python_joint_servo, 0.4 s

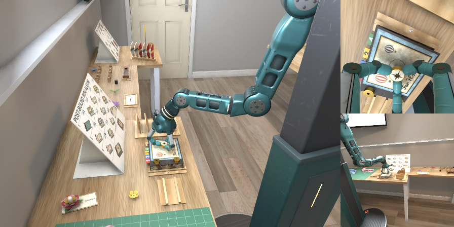R joints -57 4 87 11 -53 162, 278 339 39, 1 0 -100, -31 -95 0, 24, tips 0 -20 135, 18 10 135, -18 10 135. Torso joints 767. Base. Camera -529 586 709, 81 -27 -52, -31 -95 1
arm.servo_j([-1.001, 0.077, 1.526, 0.192, -0.931, 2.826])
arm.gripper.move(0.024)
arm.move_thumb(0.000, -0.020, 0.135)
arm.move_index(0.018, 0.010, 0.135)
arm.move_middle(-0.018, 0.010, 0.135)
torso.move(0.767)
base.move(0.000, 0.000, 0.000)

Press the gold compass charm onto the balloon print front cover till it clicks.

arm.servo_j([-0.993, 0.092, 1.452, 0.208, -0.872, 2.795])
arm.gripper.move(0.009)
arm.move_thumb(0.000, -0.013, 0.130)
arm.move_index(0.006, 0.003, 0.127)
arm.move_middle(-0.007, 0.003, 0.128)
